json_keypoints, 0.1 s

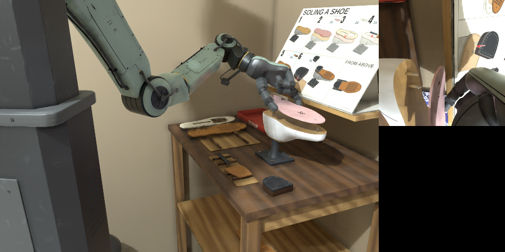R 443 -469 979, -69 -38 -62, 48 -88 0, 42, tips 19 13 148, 20 96 150, 8 54 76, -14 51 67. Camera -494 -342 1236, 93 16 -33, 16 -99 -3
{"arm": {"points": [525.4, -424.1, 1052.9, 427.7, -442.0, 978.5, 457.6, -496.8, 978.8], "thumb": [19.4, 13.3, 148.5], "index": [19.8, 96.1, 149.8], "middle": [7.8, 53.6, 76.3], "ring": [-13.7, 51.0, 67.4]}}

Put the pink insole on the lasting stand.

{"arm": {"points": [531.4, -428.9, 1037.2, 435.7, -455.5, 965.9, 458.6, -496.7, 966.1], "thumb": [20.3, 29.7, 146.8], "index": [21.4, 79.6, 147.8], "middle": [7.8, 53.7, 76.2], "ring": [-13.7, 51.0, 67.3]}}
